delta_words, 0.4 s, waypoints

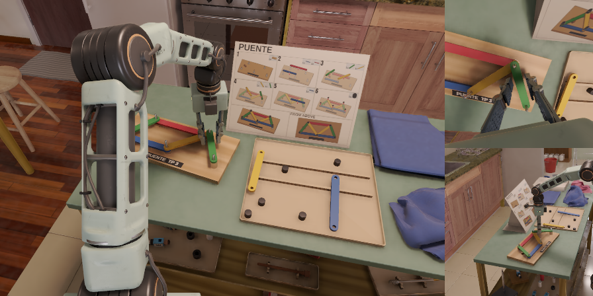R -37 682 700, 0 100 0, 99 0 13, 34. Base. Camera 748, 0 72 69, 100 0 0

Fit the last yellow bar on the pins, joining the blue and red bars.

R right 10 up 30 near 10 tipaway 0 B500500500
